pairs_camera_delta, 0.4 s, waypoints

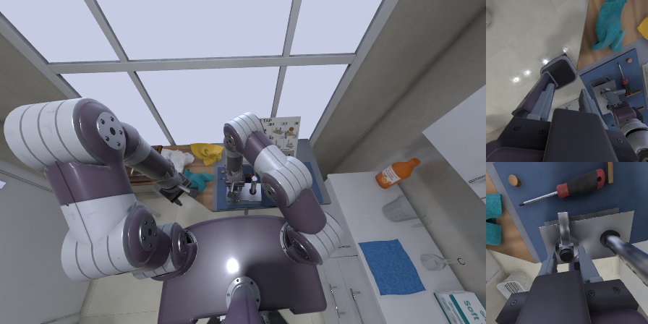R -40 141 871, -1 53 85, 100 1 1, 42. L -244 145 672, 1 54 84, 59 -68 43, 50. Base. Camera 931, 0 -54 -84

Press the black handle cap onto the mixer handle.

R: position x=+0 y=+6 z=+12 rotation rx=-0.1 ry=+0.7 rz=+1.0 | L: position x=+0 y=+0 z=+0 | base forward=+0 left=+0 turn_left=+0.0
